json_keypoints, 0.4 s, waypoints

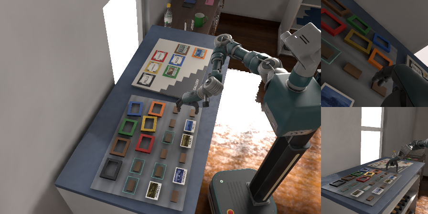R 413 -212 74, 0 -1 -100, 93 -37 0, 76, tips 15 1 124, 24 93 126, 6 92 125, -10 41 66, -21 39 60. Base. Camera 672 680 1144, -8 -65 -75, -99 11 1
{"arm": {"points": [412.5, -211.3, 194.1, 368.0, -194.1, 74.0, 457.1, -229.9, 74.2], "thumb": [14.8, 1.4, 124.4], "index": [23.6, 92.6, 125.6], "middle": [6.1, 92.3, 125.3], "ring": [-9.6, 40.5, 65.7], "little": [-21.4, 38.8, 59.7]}, "base": [0.0, 0.0, 0.000]}

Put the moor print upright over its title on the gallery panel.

{"arm": {"points": [442.0, -62.1, 180.9, 396.2, -46.4, 61.0, 486.9, -79.7, 60.9], "thumb": [14.9, 0.8, 124.4], "index": [23.6, 93.0, 125.7], "middle": [6.1, 92.0, 125.3], "ring": [-9.7, 41.3, 65.6], "little": [-21.6, 38.8, 59.4]}, "base": [-0.2, -0.1, 0.000]}
